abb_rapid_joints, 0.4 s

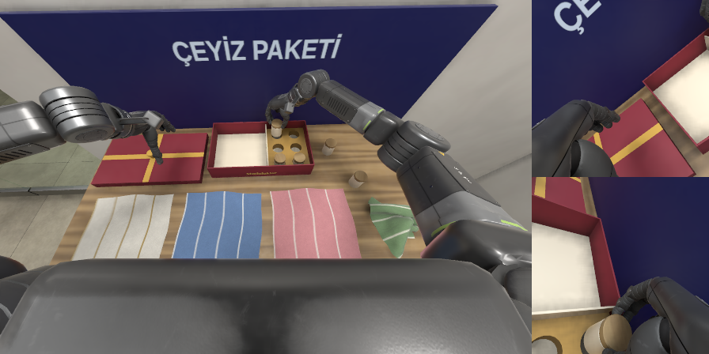R joints 68 20 -71 63 78 -54 -19, 601 -43 101, 0 0 -100, 57 82 0, 37, tips 15 20 124, 24 72 125, 6 72 126, -10 43 56, -22 42 51. L joints 113 77 -117 132 57 -63 64, 401 293 212, 0 0 -100, -100 0 0, 96, tips 15 12 123, 21 -106 124, 4 -106 125, -13 -107 122, -28 -104 102. Torso joints 340. Base. Head 0 60. Camera 65 2 614, 49 0 -87, 0 -100 0
T_ROB_R: MoveAbsJ [68.1,19.9,-70.6,62.8,77.6,-54.2,-19.4], vmax, fine, tool0;
T_ROB_R: g_MoveTo 37.4;
T_ROB_R: Set_thumb [15.1,19.5,124.2];
T_ROB_R: Set_index [23.7,71.6,125.2];
T_ROB_R: Set_middle [5.9,72.2,125.6];
T_ROB_R: Set_ring [-9.7,43.4,55.5];
T_ROB_R: Set_little [-21.8,41.8,50.8];
T_ROB_L: MoveAbsJ [113.1,76.8,-117.4,132.1,56.7,-62.9,64.4], vmax, fine, tool0;
T_ROB_L: g_MoveTo 96.0;
T_ROB_L: Set_thumb [15.1,12.0,123.1];
T_ROB_L: Set_index [21.1,-105.7,124.2];
T_ROB_L: Set_middle [4.0,-106.2,125.3];
T_ROB_L: Set_ring [-12.5,-106.9,121.5];
T_ROB_L: Set_little [-28.1,-104.4,102.2];
Set_torso [340.0];
Set_base [0.0,0.0,0.0];
Set_head [0.0,59.9];

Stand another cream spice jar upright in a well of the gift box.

T_ROB_R: MoveAbsJ [67.3,19.9,-70.5,62.2,77.6,-53.5,-20.3], vmax, fine, tool0;
T_ROB_R: g_MoveTo 22.8;
T_ROB_R: Set_thumb [16.1,37.0,120.4];
T_ROB_R: Set_index [22.7,64.4,123.6];
T_ROB_R: Set_middle [5.8,63.9,123.6];
T_ROB_R: Set_ring [-9.8,43.6,55.3];
T_ROB_R: Set_little [-21.2,41.0,51.6];
Set_base [0.1,0.0,0.0];
